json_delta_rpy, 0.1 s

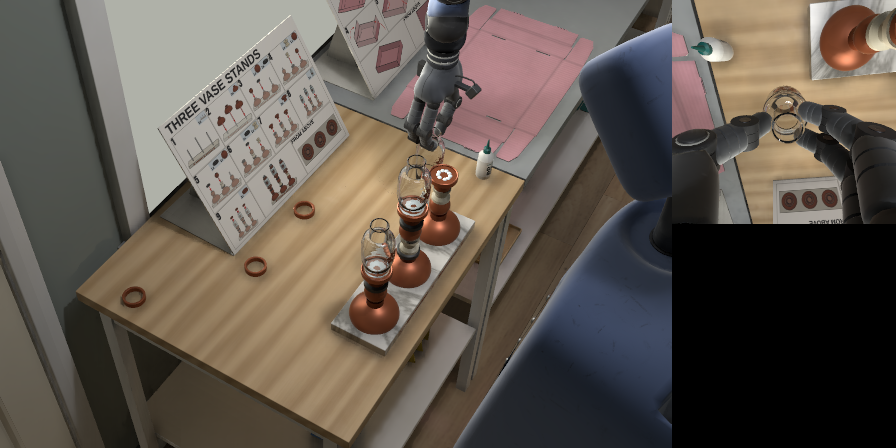R 718 -398 153, -1 2 -100, -14 99 2, 24, tips 0 -23 176, 15 24 178, -15 23 177. Base. Camera -178 660 1399, 50 -45 -74, -66 -75 1

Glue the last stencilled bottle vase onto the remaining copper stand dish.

{"arm": {"position": {"x": 0.1, "y": 0.4, "z": 24.8}, "grip": 0.06, "thumb": {"thumb_x": 0.0, "thumb_y": 1.8, "thumb_z": 0.0}, "index": {"index_x": 0.0, "index_y": -1.4, "index_z": -0.3}}}
